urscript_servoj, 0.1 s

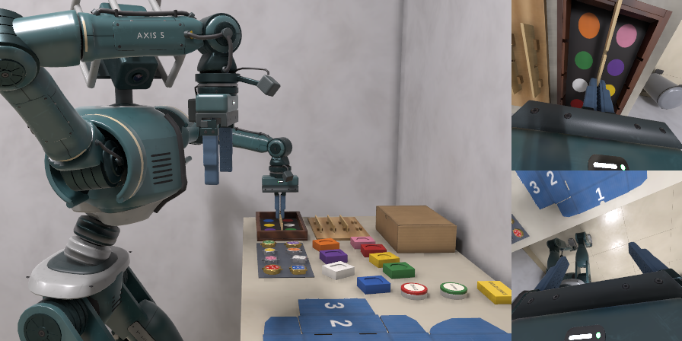R joints 7 126 18 118 133 -93 33, 306 -327 1113, 0 0 -100, 0 -100 0, 110. L joints 85 92 -94 112 88 -81 -62, 345 447 850, 0 -2 -100, -99 -13 0, 3. Torso joints 330. Base. Camera 463 -1136 1246, -12 98 -16, 99 12 -1
servoj([0.1191, 2.2016, 0.3162, 2.0574, 2.3283, -1.6168, 0.5695]) # right
rq_move(0) # right
servoj([1.4836, 1.6010, -1.6409, 1.9627, 1.5325, -1.4130, -1.0781]) # left
rq_move(247) # left
set_torso([0.330])
set_base([0.000, 0.000, 0.0000])

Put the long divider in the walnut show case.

servoj([0.1202, 2.2011, 0.3158, 2.0576, 2.3282, -1.6174, 0.5695]) # right
servoj([1.4813, 1.6072, -1.6417, 1.9659, 1.5376, -1.4101, -1.0800]) # left
rq_move(254) # left
set_base([0.000, 0.000, 0.0002])
